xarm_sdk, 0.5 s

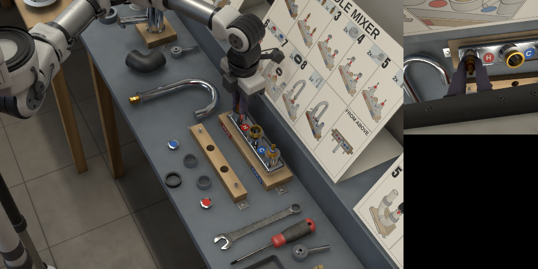R 714 -105 89, 0 0 -100, 12 -99 0, 16. Base. Camera 214 -896 1108, 29 57 -77, 90 -45 0
arm.set_servo_cartesian([713.7, -105.1, 89.2, 179.8, -0.2, 6.9])
arm.set_gripper_position(125)
base.move(0.0, 0.0, 0.0)

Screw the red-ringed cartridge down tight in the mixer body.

arm.set_servo_cartesian([715.2, -104.5, 66.9, 179.8, 0.1, -36.8])
arm.set_gripper_position(0)
base.move(0.1, 0.0, 0.0)
